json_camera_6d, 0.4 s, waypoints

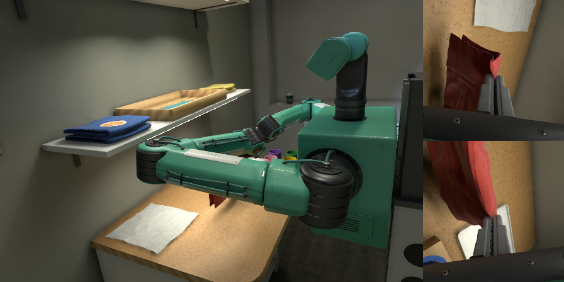R 115 75 1234, -54 63 55, -69 -71 14, 2. L 23 133 1082, -55 63 54, -69 -71 14, 2. Base. Camera 601, -10 -95 -30
{"right": {"position": [0.115, 0.075, 1.234], "rotation": [-0.481, 0.305, -0.822, -0.689, -0.711, 0.139], "gripper": 0.002}, "left": {"position": [0.023, 0.133, 1.082], "rotation": [-0.474, 0.301, -0.827, -0.689, -0.712, 0.136], "gripper": 0.002}, "base": [0.000, 0.000, 0.000]}

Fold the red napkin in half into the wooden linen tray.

{"right": {"position": [0.117, 0.076, 1.233], "rotation": [-0.481, 0.305, -0.822, -0.690, -0.710, 0.140], "gripper": 0.000}, "left": {"position": [0.024, 0.133, 1.081], "rotation": [-0.474, 0.300, -0.828, -0.689, -0.712, 0.137], "gripper": 0.000}, "base": [0.000, 0.000, 0.000]}
